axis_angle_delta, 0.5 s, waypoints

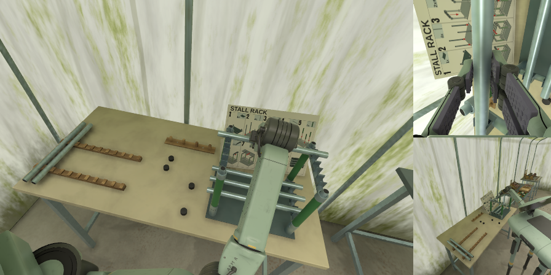R 864 -111 299, 58 34 -74, -64 -38 -67, 21. Base. Camera 348 -272 781, 57 43 -70, 67 -74 9

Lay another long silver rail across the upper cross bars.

position: 0.0 0.0 -0.3; rotation: -1.00 -0.02 0.00 0.4; gripper: 3.2
base: 0.0 0.0 0.0
